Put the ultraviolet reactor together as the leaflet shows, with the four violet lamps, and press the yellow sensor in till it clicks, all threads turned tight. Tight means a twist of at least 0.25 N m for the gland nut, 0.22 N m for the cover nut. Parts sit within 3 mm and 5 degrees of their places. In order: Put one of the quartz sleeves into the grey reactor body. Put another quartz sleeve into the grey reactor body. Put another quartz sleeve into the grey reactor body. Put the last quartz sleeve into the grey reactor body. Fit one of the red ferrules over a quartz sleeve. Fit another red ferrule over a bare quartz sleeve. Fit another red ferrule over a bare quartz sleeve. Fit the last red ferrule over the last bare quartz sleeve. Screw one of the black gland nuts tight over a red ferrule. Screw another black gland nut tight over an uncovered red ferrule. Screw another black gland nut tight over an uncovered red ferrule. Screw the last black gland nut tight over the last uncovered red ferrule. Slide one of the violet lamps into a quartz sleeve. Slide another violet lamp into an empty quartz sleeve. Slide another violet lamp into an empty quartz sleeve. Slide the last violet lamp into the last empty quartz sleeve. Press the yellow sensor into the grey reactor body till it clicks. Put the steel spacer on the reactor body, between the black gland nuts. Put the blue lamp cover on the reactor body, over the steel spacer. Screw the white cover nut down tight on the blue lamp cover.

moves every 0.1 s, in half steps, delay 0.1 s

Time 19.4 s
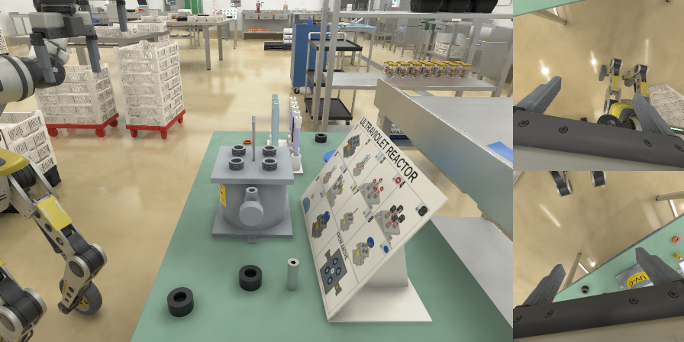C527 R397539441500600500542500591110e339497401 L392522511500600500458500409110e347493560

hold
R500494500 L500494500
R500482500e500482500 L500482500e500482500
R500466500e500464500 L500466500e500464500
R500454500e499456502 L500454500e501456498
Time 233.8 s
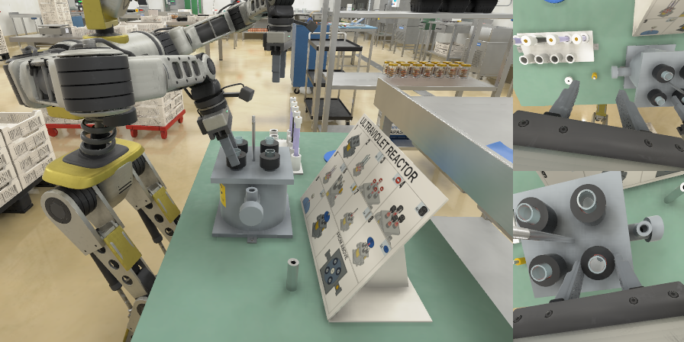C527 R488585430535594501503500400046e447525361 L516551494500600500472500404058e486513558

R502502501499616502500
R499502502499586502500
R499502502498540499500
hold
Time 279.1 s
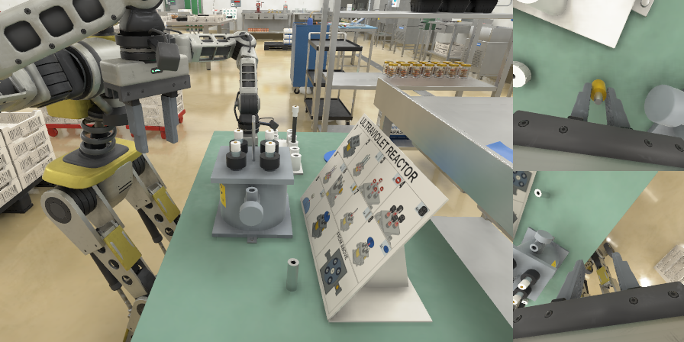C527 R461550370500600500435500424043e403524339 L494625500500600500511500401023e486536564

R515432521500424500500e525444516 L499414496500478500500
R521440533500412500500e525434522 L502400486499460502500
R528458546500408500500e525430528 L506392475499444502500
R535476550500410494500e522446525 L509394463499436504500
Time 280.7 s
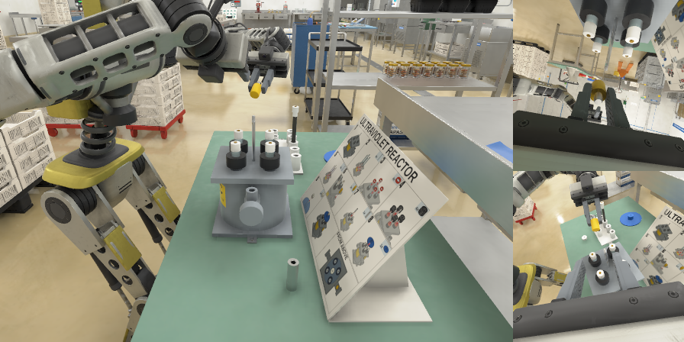C527 R490533417525544586596499473043e414529341 L500547455472536411596500471023e483533568

R545494559555504485500e547598518 L512434452457498510500e516528480
R528500538533502493500 L507460471475500505500e516522474
R514502517518502497500 Le508516486
L499500498
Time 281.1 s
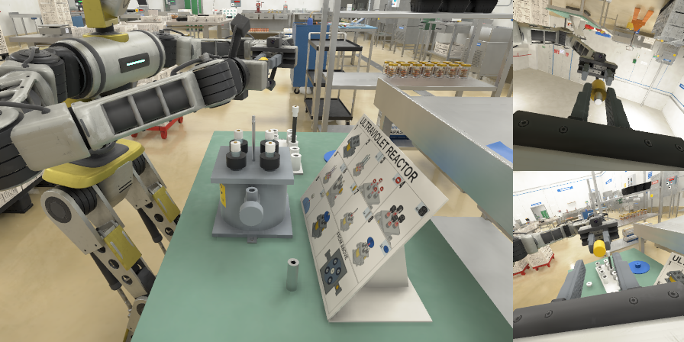C527 R499531431528502596596500472043e421543344 L503532444471501404596500471023e488540561

L498498499
hold
hold
R507500525
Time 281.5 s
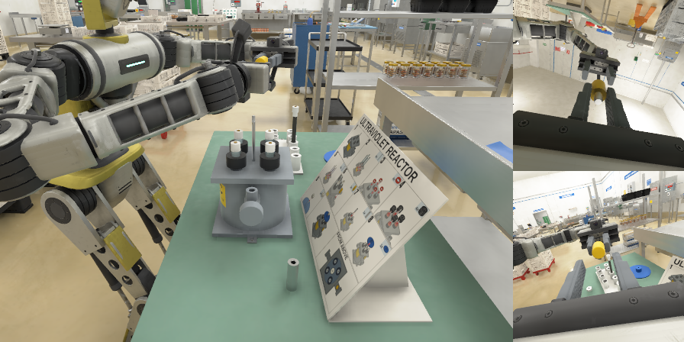C527 R499531431529500596596500471043e422545344 L503531444471500404596500471023e488541561

R515498548
R516498551
R511498539
R506500521
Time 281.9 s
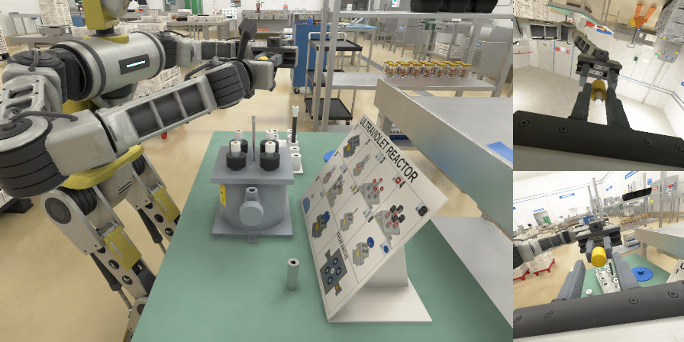C527 R502531439528500596596500472043e428545347 L503531444471500404596500471023e488541561

hold
hold
hold
R500500500500500500460
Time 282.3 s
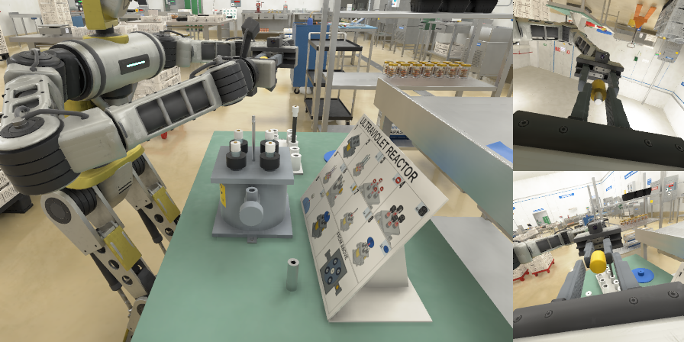C527 R503531442529500596596500471043e430545348 L503531444471500404596500471023e488541561

R500500500500500500460
R500500500500500500474
hold
R500500500
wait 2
L500500500500500500515
hold
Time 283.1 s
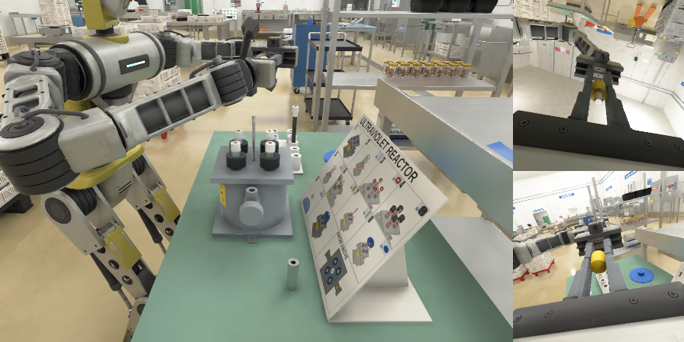C527 R503531442528500596596500472023e430545348 L503531444471500404596500471023e488541561

hold
hold
L504500514
L510500536
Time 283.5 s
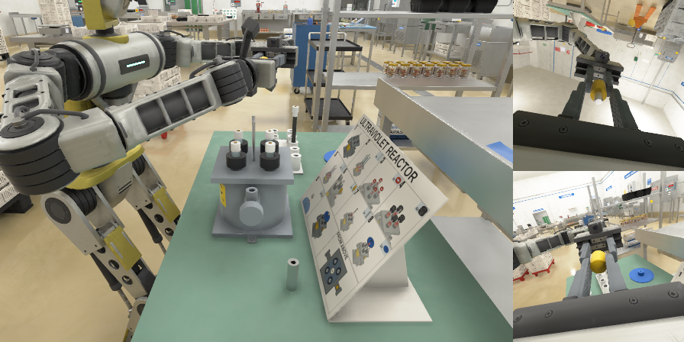C527 R503531442529500596596500471023e430545348 L503531444471500404596500471038e488541561

L517504563511500497500
L521510583532500491500
L516518594553500482500
L505526602569500477500
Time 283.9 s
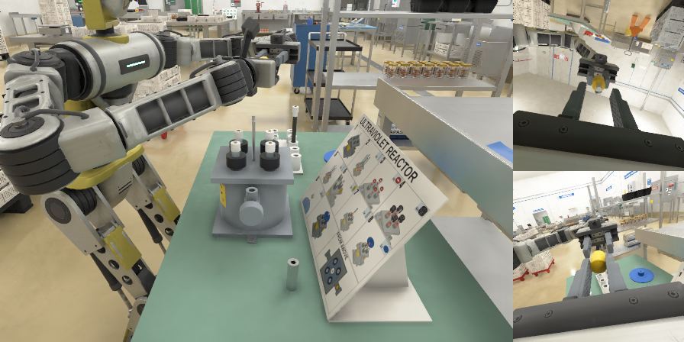C527 R503531442528500596596500472023e430545348 L506533456471512405596500471038e483537568

L490532597578500477500
L474536586580500478500
L458540577580500476500
L446542576583500475500e495456494
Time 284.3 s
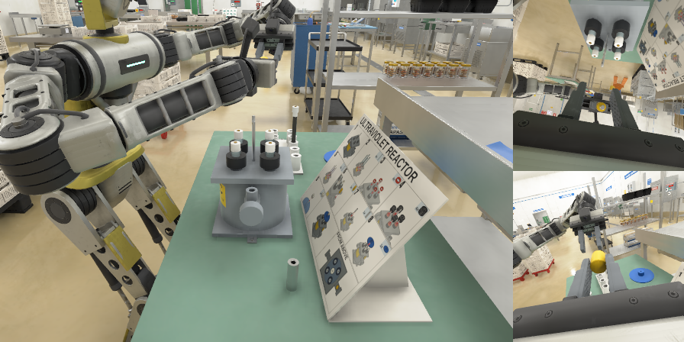C527 R503531442528500596596500472023e430545348 L504539477478564426596500471038e477526574

L441540580583500475500e497452491
L436538583582500476500
L440532576568500481500
L453524559546502486500
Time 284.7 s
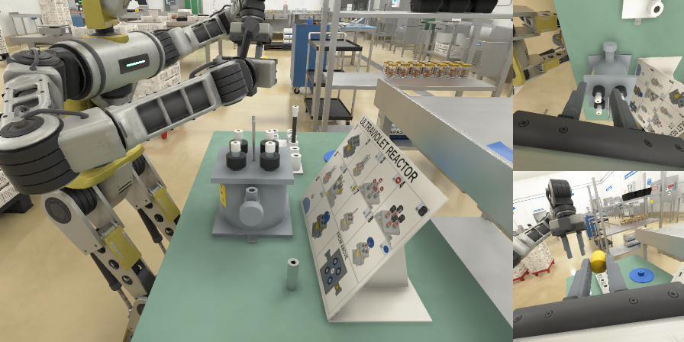C527 R503531442528500596596500472023e430545348 L491548495493597477596500472038e475517573

R496500486 L470514537527502493500
R488500463 L485506516
R484508441489498503500
R486520429471494508500e465454479
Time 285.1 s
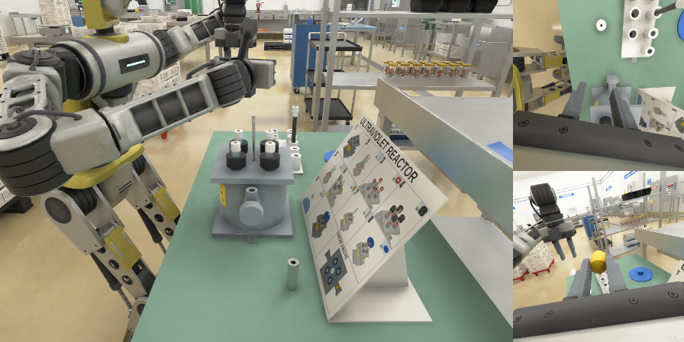C527 R502531440529500596596500471023e427545346 L485551504500600500596500472038e475516573

R490536428452492513500
R493554431439490515500
R496572443428488518500 L501502498501500498500
R497586455418486517500
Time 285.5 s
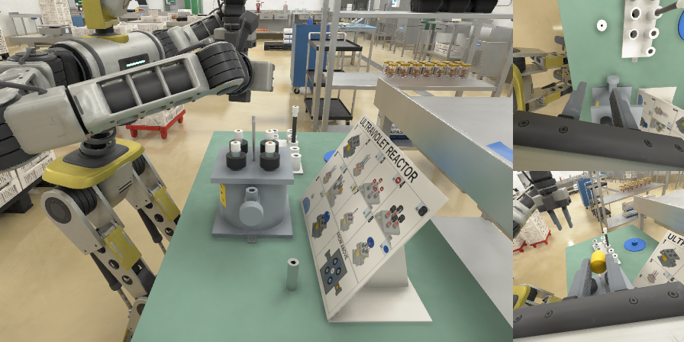C527 R499539423522533592597500477023e422534344 L484551504500600500596500471038e475515573

R496592463414484514500 L502500501500500500500
R495592469412486514500e552444536
R496594472414486510500e556446544
R497596474415486506500
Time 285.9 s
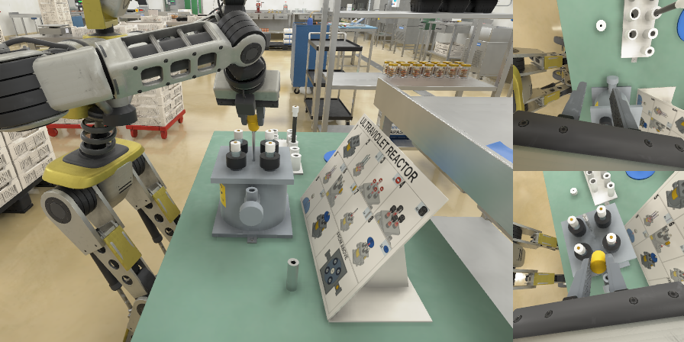C527 R498559414506583555599500488023e432523349 L485551504500600500596500472038e475515572

R498586479427488506500
R498568485449490504500
R500544492471494500500
R499520498
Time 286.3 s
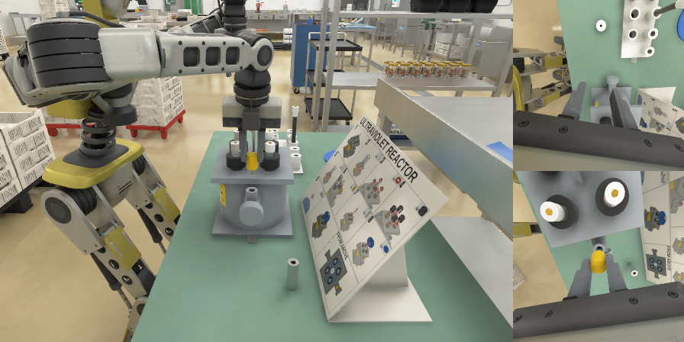C527 R498575409500600509600501496023e443517359 L485551504500600500596500471038e475515572

hold
R499500502500500500500
hold
hold
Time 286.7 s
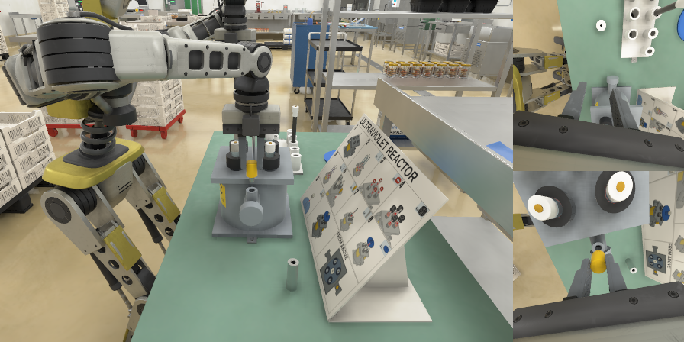C527 R497580409500600500600500498023e444517360 L485551504500600500596500471038e475515572

hold
R500520500
R500538500
R500540500 L500500500
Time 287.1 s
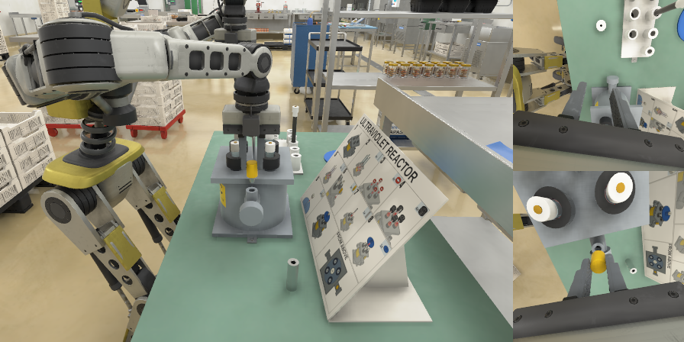C527 R497581409500600500600500498023e444517360 L484551504500600500596500471038e475515572

R500530500
R498524501
R500520500
R500518500
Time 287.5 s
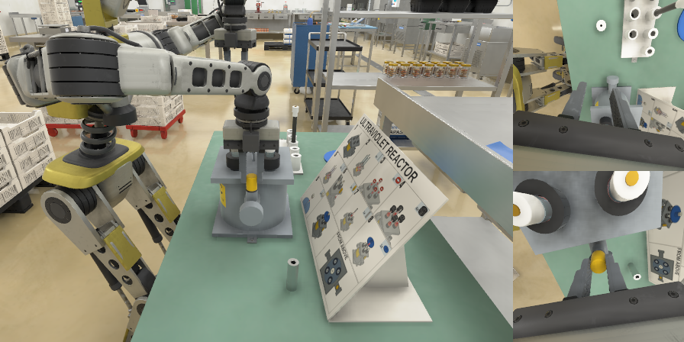C527 R497588409500600500600500498023e445521360 L484551504500600500596500471038e475515573

R500522500
R500524500
R500522500
hold
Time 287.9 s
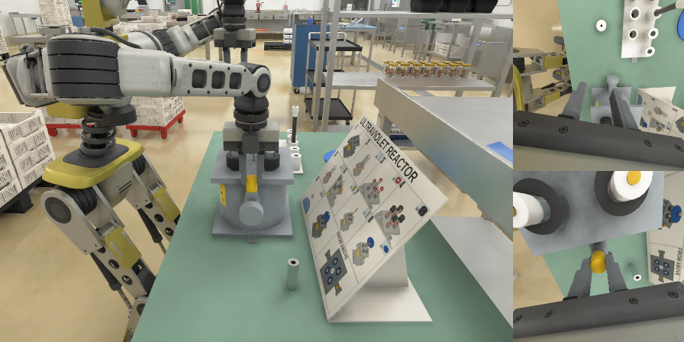C527 R497589409501600500600499498023e445521360 L484551504501600500596499471038e475515573

hold
R500516500
R500508500
R500502500
R500496500
hold
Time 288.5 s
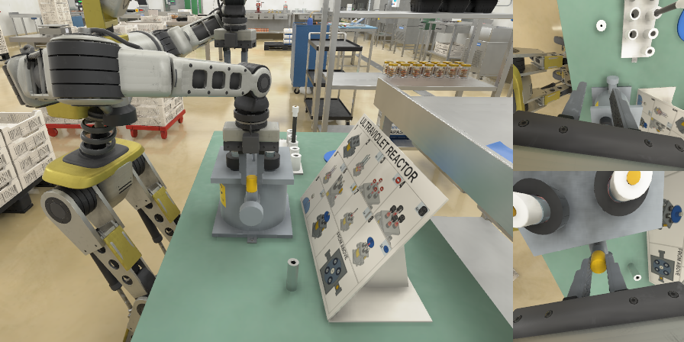C527 R497589409500600500600500498023e445521360 L484551504500600500596500472038e475515573

hold
R500494500
hold
R500492500
R500490500e498486501
Re499490502
hold
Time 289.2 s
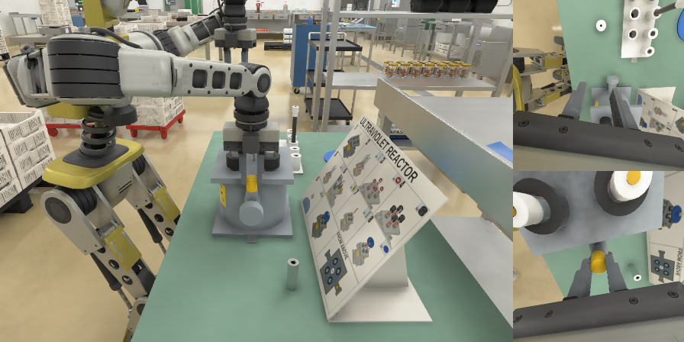C527 R497589409500600500600500498023e445520360 L485551504500600500596500471038e475515573

R500488500
hold
R500488500500500500519
hold
hold
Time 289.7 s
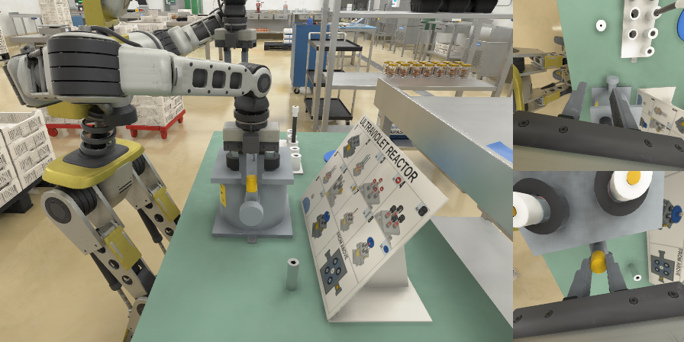C527 R497589409500600500600500498024e445520360 L485551504500600500596500471038e475515573

hold
R498502499 L501500502
R498478499 L504492516
R500456500 L511484534
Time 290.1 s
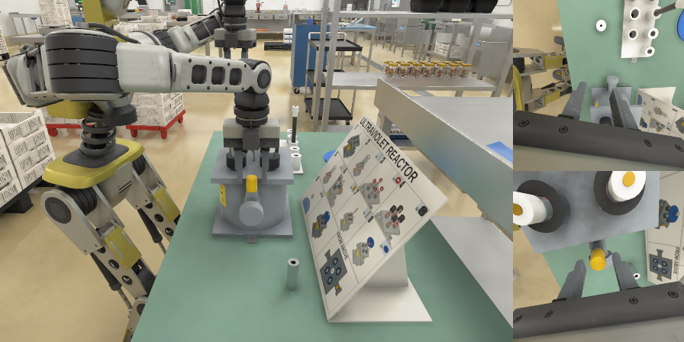C527 R497587408500600500600500498042e445520360 L485551504500600500596500471038e475515573

R504458493 L521490569
R511470483 L529500598
R528488456 L533508612
R540502435 L534510610
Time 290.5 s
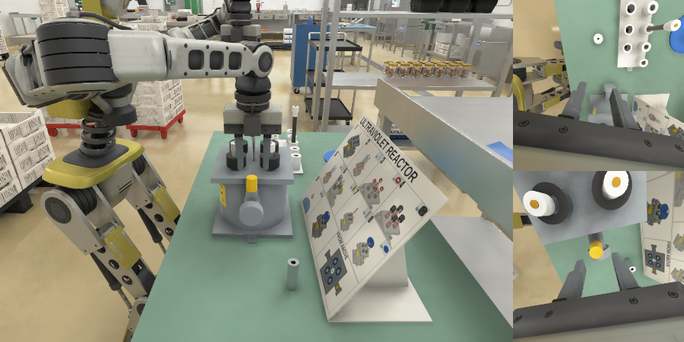C527 R498579407500600500600500498042e444516360 L488549515500600500596500472038e466522581

R535512437 L523508576
R526514456 L511504539e476508510
R521514465 L508500523e484498504
R520512466e501504502 L506500521e486496506
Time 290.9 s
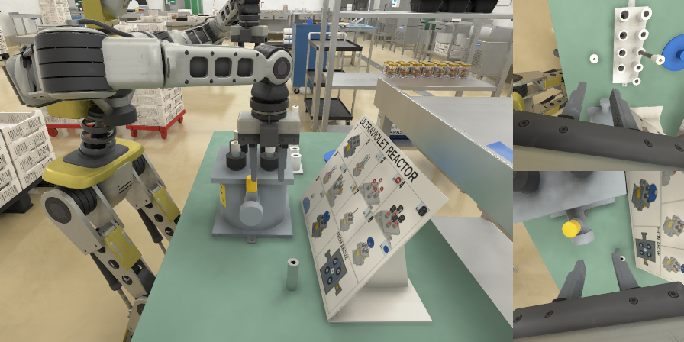C527 R506580394500600500600500498042e443519359 L494551535500600500596500471038e456529587

R520512466e503508503 L506502521e487498502
R525518464500500500500e501506502 L506502516e489498503
R531544451e513526506 L503500509
R536566442 L501500502
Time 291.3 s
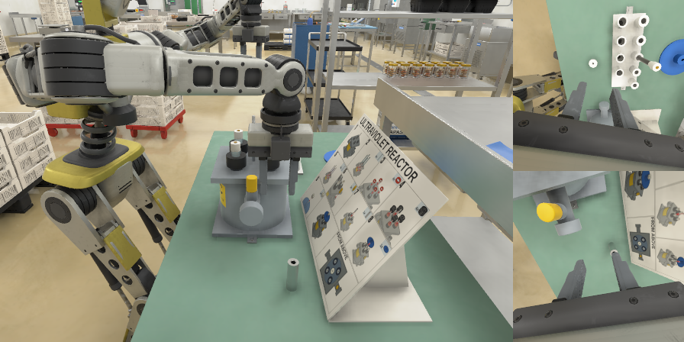C527 R511583387500600500600500498042e444521359 L495551539500600500596500471038e453529588

R530588448
R523592465
R512580481
R507556492
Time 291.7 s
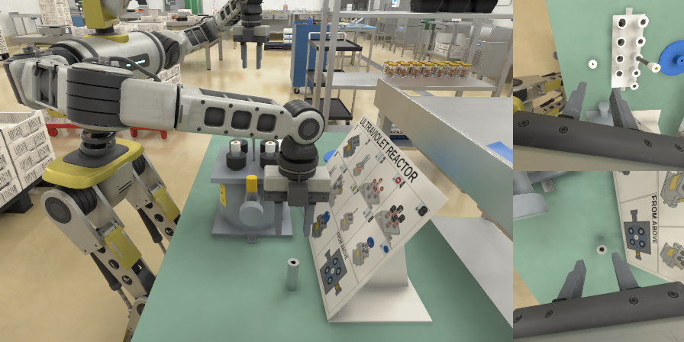C527 R517598377499600500600501498042e448531362 L495551539500600500596500471038e453529588

R503526497
hold
hold
hold
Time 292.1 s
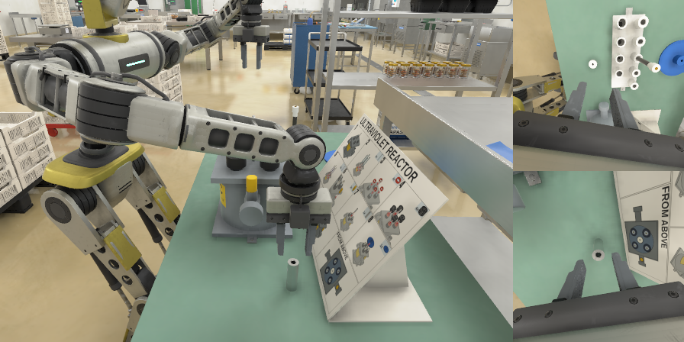C527 R518608375500600500600500498042e450535363 L495551539500600500596500471038e453529588

R500500500
hold
R500504500
R500506500
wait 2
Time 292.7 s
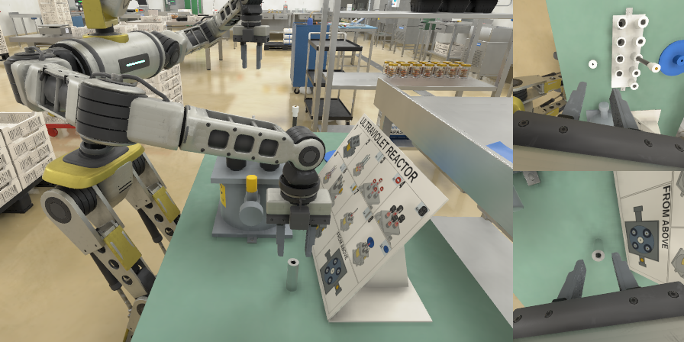C527 R518609375500600500600500498042e450535363 L495551539500600500596500471038e453529588

R499526502
R498550499
R498556499
R500544500
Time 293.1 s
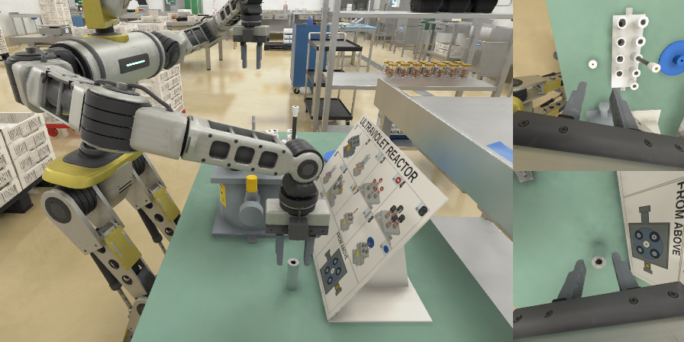C527 R518614375500600500600500498042e450538363 L495551539500600500596500471038e453529589

R500526500
hold
hold
hold
R500500500500500500460
